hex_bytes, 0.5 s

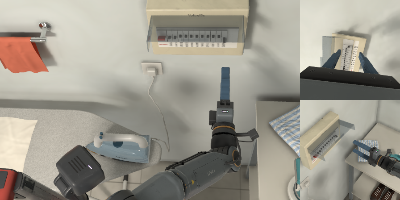R 115 1105 702, 10 0 99, 1 100 0, 75. Camera 2463, -10 86 50, 99 11 0

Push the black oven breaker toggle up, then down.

7F98067858008008006A8
